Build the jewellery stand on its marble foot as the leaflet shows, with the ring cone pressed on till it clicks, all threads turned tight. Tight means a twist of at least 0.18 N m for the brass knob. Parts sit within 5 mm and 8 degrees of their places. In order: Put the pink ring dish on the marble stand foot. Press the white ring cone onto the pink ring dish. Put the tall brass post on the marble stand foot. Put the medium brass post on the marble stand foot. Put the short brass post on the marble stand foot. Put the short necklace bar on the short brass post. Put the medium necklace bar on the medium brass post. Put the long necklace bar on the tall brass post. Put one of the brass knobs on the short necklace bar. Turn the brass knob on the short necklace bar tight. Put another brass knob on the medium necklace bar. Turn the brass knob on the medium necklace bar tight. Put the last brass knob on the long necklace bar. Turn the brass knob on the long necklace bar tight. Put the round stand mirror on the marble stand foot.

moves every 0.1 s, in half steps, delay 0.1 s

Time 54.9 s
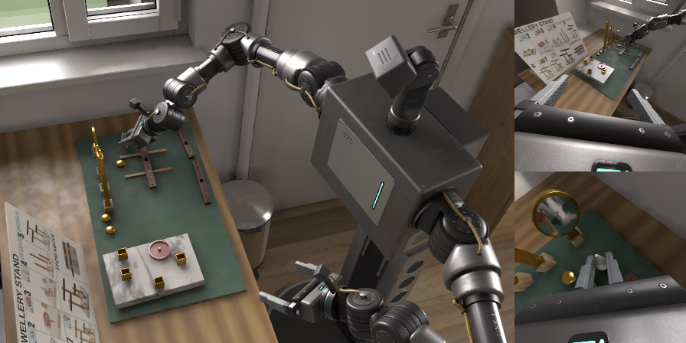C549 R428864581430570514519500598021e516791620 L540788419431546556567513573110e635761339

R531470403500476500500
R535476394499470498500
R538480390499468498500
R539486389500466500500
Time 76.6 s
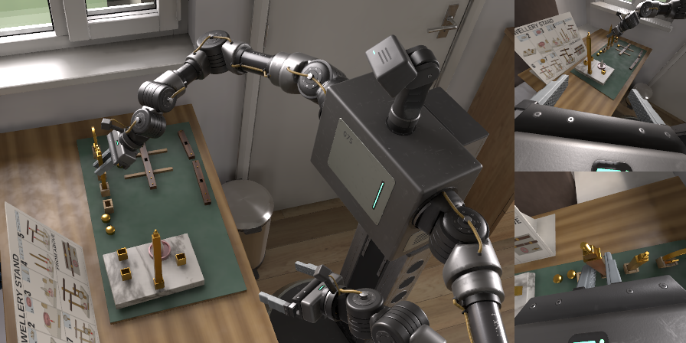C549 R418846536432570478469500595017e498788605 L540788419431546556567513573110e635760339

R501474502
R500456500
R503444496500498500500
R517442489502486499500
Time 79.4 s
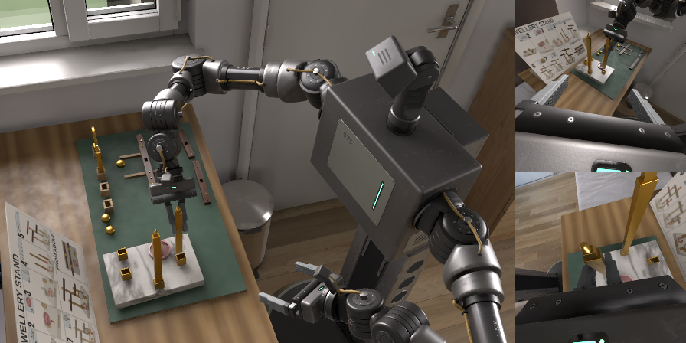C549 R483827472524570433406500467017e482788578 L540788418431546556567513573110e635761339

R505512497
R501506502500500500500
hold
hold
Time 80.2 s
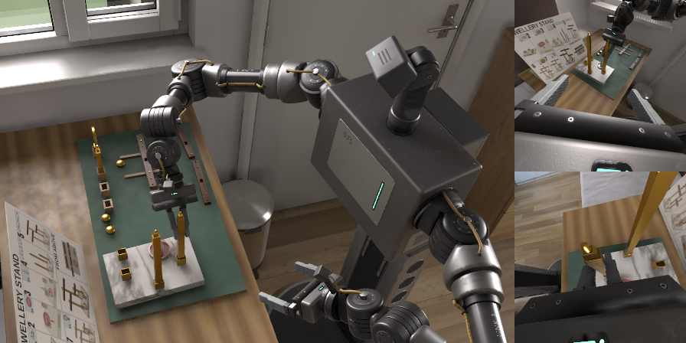C549 R484831472526570434407500464017e482790576 L540788419431546556567513573110e635761339

R500510500
R500512500
R500508500
hold
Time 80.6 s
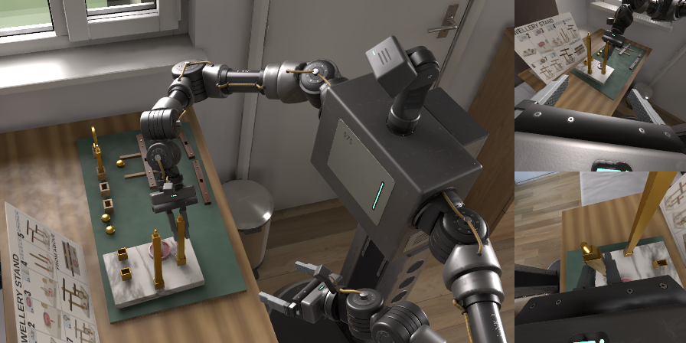C549 R484833472526570434407500464017e483791576 L540788419431546556567513573110e635761339

hold
R500512500
R500524500
R500528500
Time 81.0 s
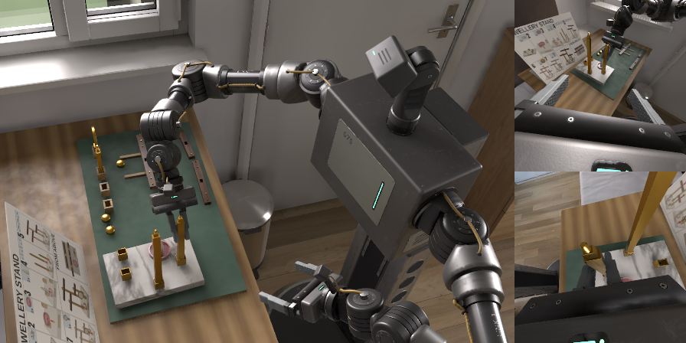C549 R484835472526570434407500464017e483792576 L540788419431546556567513573110e635761339

R501524502
R501516502
R500508500502500499513
hold
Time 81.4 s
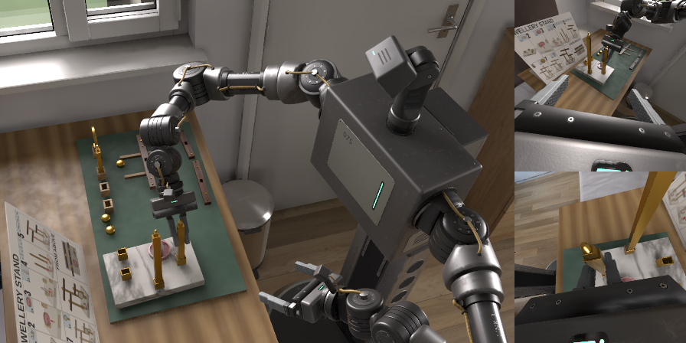C549 R484839472526570433407500464017e484794576 L540788419431546556567513573110e635761339

hold
hold
hold
hold
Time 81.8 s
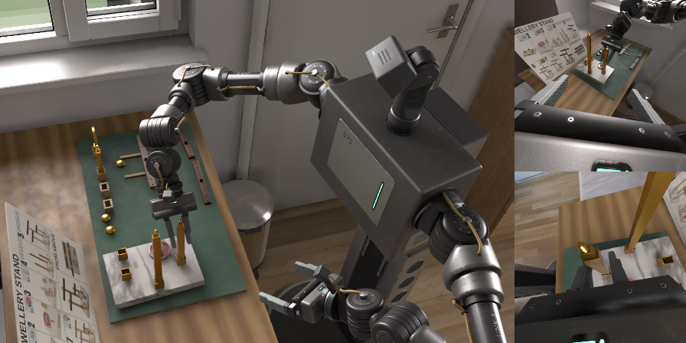C549 R484840472526571434407501464030e484794576 L540788419431546556567513573110e635761339

R498496513
R491492525
R485488541
R480484553500502500500
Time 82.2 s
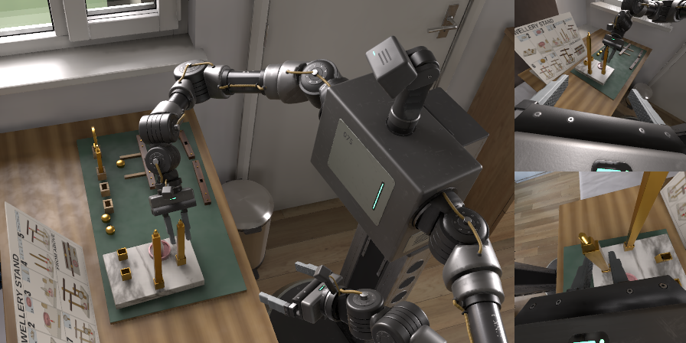C549 R483838475526571434407501464030e484793578 L540788419431546556567513573110e635761339

R471488562499514498500
R461496568498526501500
R457506570500534500500
R455510566500538500500
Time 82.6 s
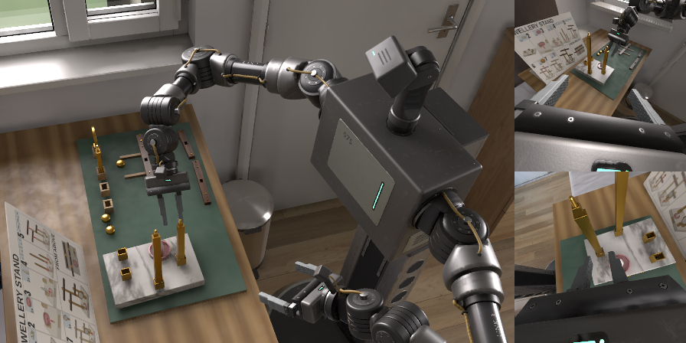C549 R476837488517570431403501476030e488790590 L540788419431546556567513573110e635761339

R454514562500540500500
R454516562500540500500
R455516562498540501500
R456516563498540501500
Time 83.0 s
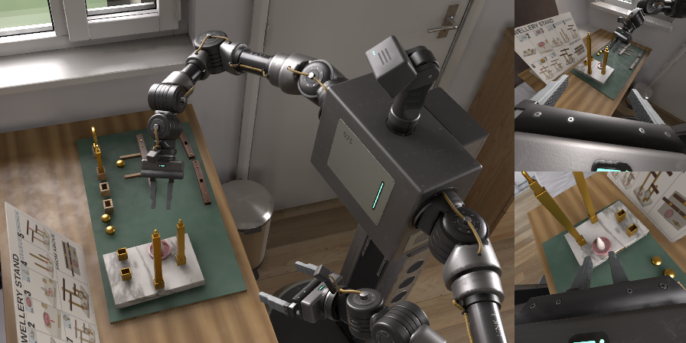C549 R466840501497570429400501505030e496787604 L540788419431546556567513573110e635761339

R455516562500540500500
R455516562500540500500
R455518562500538500500
R456518563501538502508
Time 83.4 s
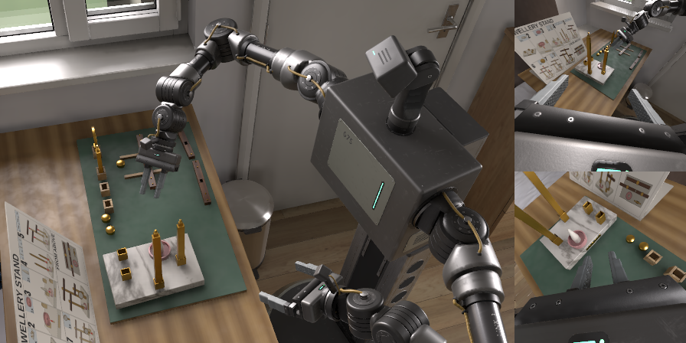C549 R457843514477570432406501533030e503783613 L540788419431546556567513573110e635761339

R457518565501540502500
R459516564500540500500
R458516562500540500500
R456516563501540502500
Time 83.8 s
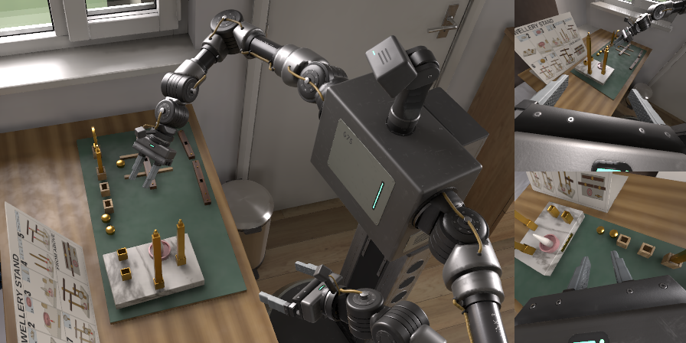C549 R448847528459570442419501558038e508779618 L540788419431546556567513573110e635761339

R458518562501540502500
R459518564500540500500
R459516564500538500500
R459516564501538502500
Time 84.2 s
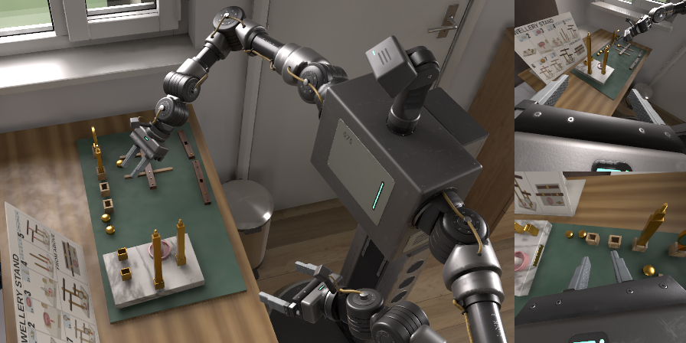C549 R439851541444570456439501579038e510777620 L540788419431546556567513573110e635761339

R455518562501540502500
R456518554500538500500
R458514540500530500500e489512488
R461512525501522502500
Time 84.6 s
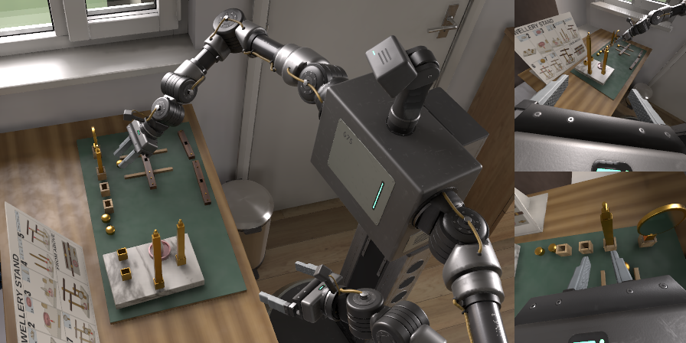C549 R429854553434570473462500593038e510779620 L540788419431546556567513573110e635761339

R472508508501512502500
R487506500
R495500498
hold
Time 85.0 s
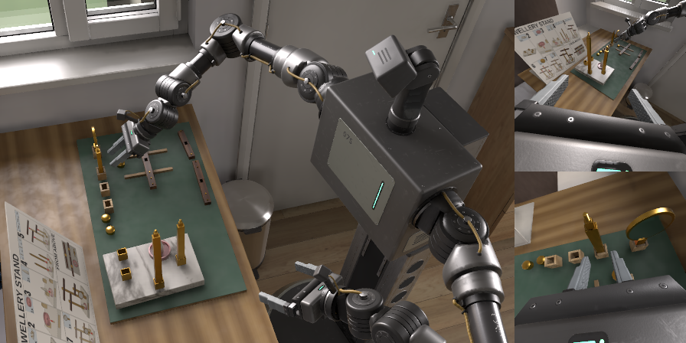C549 R424856555432570478469500595038e508782617 L540788419431546556567513573110e635760339

hold
R500500500
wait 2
R487504496
R472508490
R461510486
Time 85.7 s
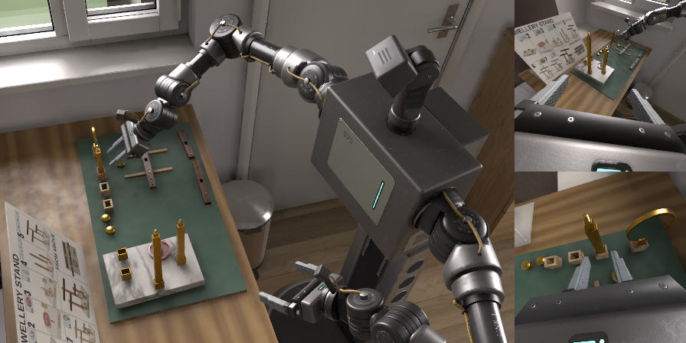C549 R423856555432570478469500595038e508783617 L540788419431546556567513573110e635760339

R459512485
R464510487
R473508491
R484504495
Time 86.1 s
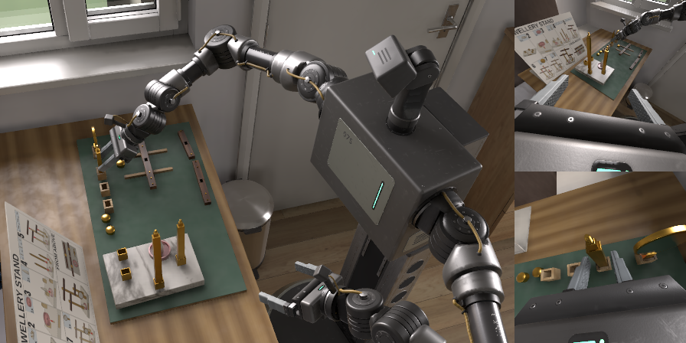C549 R415859552432570478469500595038e504788611 L540788419431546556567513573110e635760339

R492502497
hold
hold
R500500500500500500462
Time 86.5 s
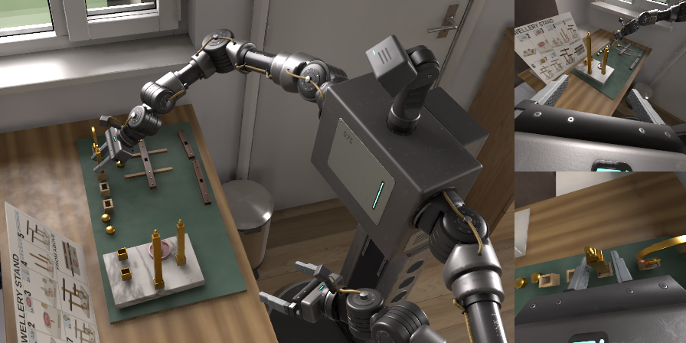C549 R413859551432570478469500595038e503790609 L540788419431546556567513573110e635760339

hold
hold
hold
hold
hold
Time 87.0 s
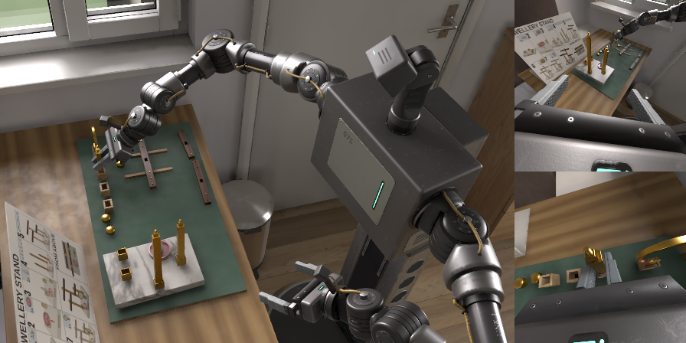C549 R413859551432570478469500595017e503790609 L540788419431546556567513573110e635760339

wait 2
R500488500
R501474502
R501456502
R503444496500498500500
